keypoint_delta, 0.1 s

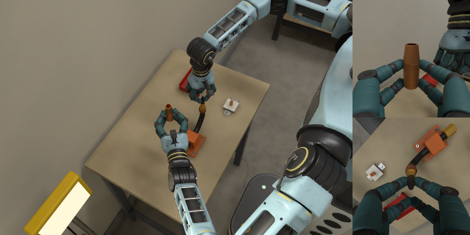R 34 917 676, 0 100 0, -94 0 -34, 6, tips 19 -11 130, 19 11 131, -19 5 128, -19 -5 127. L -71 857 552, -16 0 99, 99 0 16, 19, tips 18 18 130, 19 -17 130, -19 -18 130, -19 17 130. Base. Camera 1904, -5 84 54, 100 6 0

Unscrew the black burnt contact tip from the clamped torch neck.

R500500501494499495505499500t500511495i499482490m500487493r500514493 L500500500486499497515499502t500476489i500540470m500541470r500461474 B500500500
